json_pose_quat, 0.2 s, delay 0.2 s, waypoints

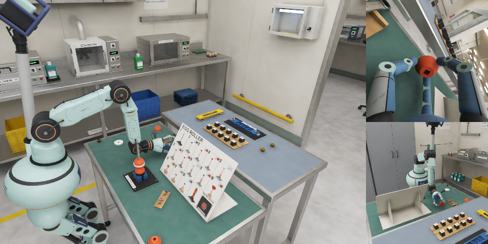R 618 -103 46, 96 -15 -22, -3 -87 49, 47, tips 0 -31 146, 26 16 147, -29 16 146. Base. Camera -50 -1179 902, 49 72 -48, 83 -56 1
{"arm": {"position": [0.618, -0.103, 0.046], "rotation": [0.209, 0.767, 0.143, 0.590], "gripper": 0.047, "thumb": [0.000, -0.031, 0.146], "index": [0.026, 0.016, 0.147], "middle": [-0.029, 0.016, 0.146]}, "base": [0.000, 0.000, 0.000]}

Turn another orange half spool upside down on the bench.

{"arm": {"position": [0.618, -0.103, 0.035], "rotation": [0.212, 0.760, 0.142, 0.597], "gripper": 0.032, "thumb": [0.000, -0.024, 0.145], "index": [0.017, 0.010, 0.144], "middle": [-0.022, 0.012, 0.144]}, "base": [-0.001, 0.000, 0.000]}
